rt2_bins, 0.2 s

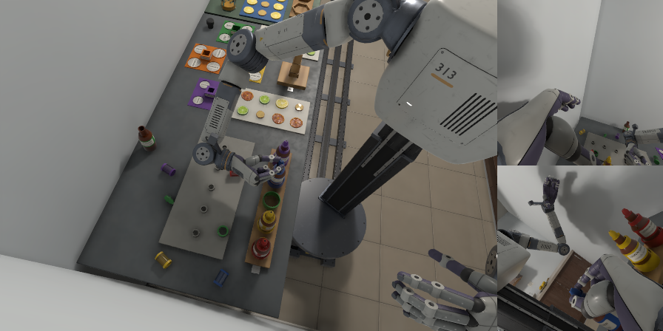R 304 -228 143, -85 52 4, 52 85 2, 3, tips 16 33 124, 16 57 126, 6 45 62, -10 43 56, -22 41 51. L 425 113 414, -9 -85 -52, -85 34 -41, 96, tips 15 11 123, 21 -104 125, 4 -104 125, -13 -105 122, -28 -103 103. Base. Camera 662 -72 860, -37 -27 -89, -67 74 5

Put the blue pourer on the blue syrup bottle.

0 128 128 125 128 128 128 255 128 133 126 130 124 126 128 128 129 128 128 128 128 128 128 128 128 128 128 128 128 0 128 128 128 128 128 128 128 128 128 128 128 128 128 128 128 128 128 128
